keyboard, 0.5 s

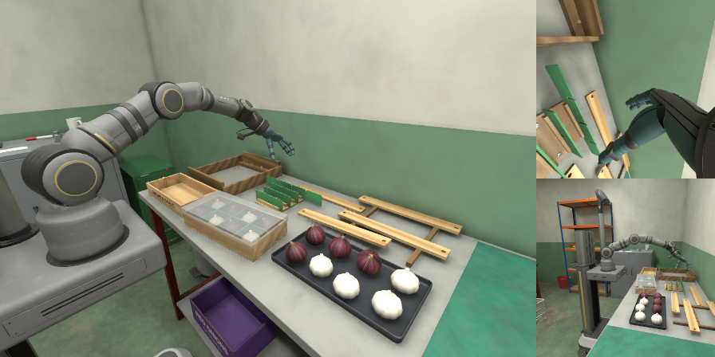R 41 286 904, 37 82 -43, 70 6 71, 81, tips 13 -10 103, 18 89 104, 3 90 105. Base. Camera 1204, -2 38 92, 100 4 0

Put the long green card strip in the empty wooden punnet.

> d2 f4 w7 i4 e2
